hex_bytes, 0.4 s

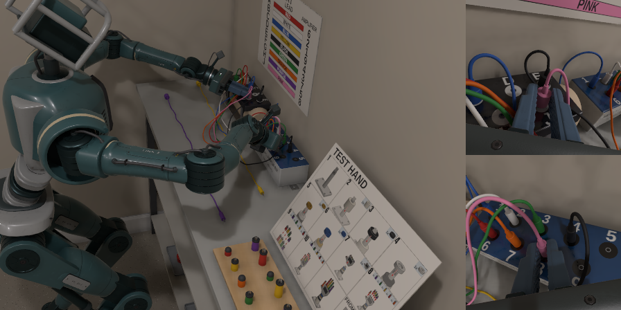R 174 854 1345, 50 59 63, 78 1 -63, 10. L 90 827 1611, 93 27 -25, -26 -2 -97, 16. Base. Camera 951, 3 56 83, 100 -5 0

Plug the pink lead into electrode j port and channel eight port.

7A780E82180D7C4806FF57927F980B7EC7B67ECFFF800800800
